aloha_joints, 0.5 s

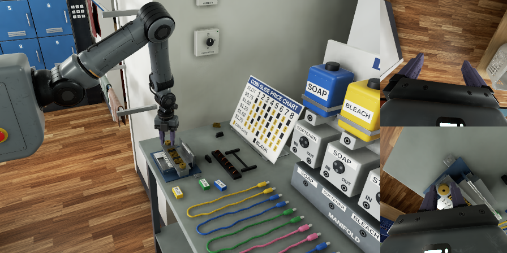R joints 12 126 -72 121 -27 7 -51, 148 -595 58, 0 0 -100, -52 -85 0, 34. L joints 33 -12 -13 73 -9 -108 25, 579 58 33, 0 0 -100, 0 100 0, 94. Torso joints 557. Base. Camera -916 -289 786, 80 -31 -51, -37 -93 -1
[0.574, -0.206, -0.224, 1.282, -0.152, -1.890, 0.444, 1.00, 0.215, 2.193, -1.262, 2.116, -0.465, 0.125, -0.885, 0.36, 0.557, 0.000, 0.000, 0.000]

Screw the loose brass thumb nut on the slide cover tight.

[0.573, -0.206, -0.224, 1.280, -0.152, -1.887, 0.444, 1.00, 0.086, 2.218, -1.223, 2.120, -0.363, 0.136, -1.840, 0.36, 0.559, 0.000, 0.000, 0.000]
